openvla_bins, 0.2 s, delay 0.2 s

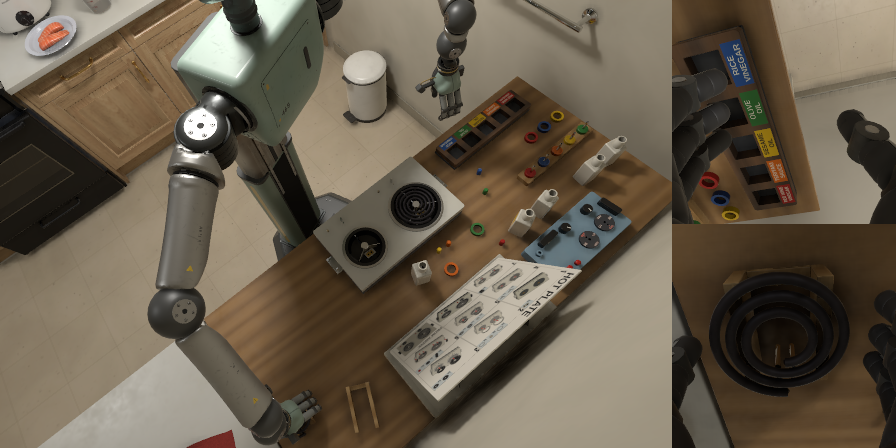R -113 529 1064, 15 38 91, 78 -62 13, 115, tips 0 -67 145, 23 66 147, 0 65 147, -23 65 147. L 334 -382 1236, 13 39 91, -34 -84 41, 73, tips 0 46 145, 23 -45 147, 0 -45 147, -23 -45 147. Base. Camera 1204, -13 -39 -91

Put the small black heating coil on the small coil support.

128 128 128 128 128 128 218 128 132 128 128 124 128 128 125 128 128 124 128 128 128 128 128 128 128 150 128 128 128 128 128 128 128 128 128 128 128 128 128 128 128
